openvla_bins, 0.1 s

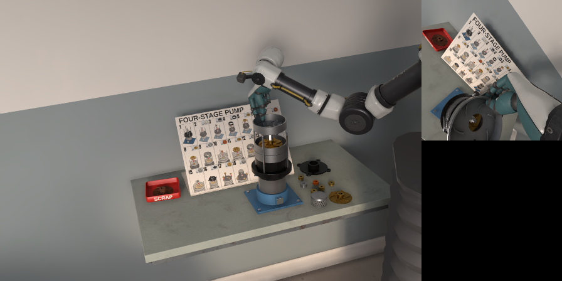R 175 -79 1499, 23 93 28, -40 -18 90, 0, tips 15 41 124, 24 51 124, 6 51 125, -10 43 56, -22 41 51. Base. Camera 880, -9 -90 -43

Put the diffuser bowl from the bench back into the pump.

128 129 129 128 128 128 0 128 128 128 128 128 128 128 128 128 128 128 128 128 128 128 128 128 128
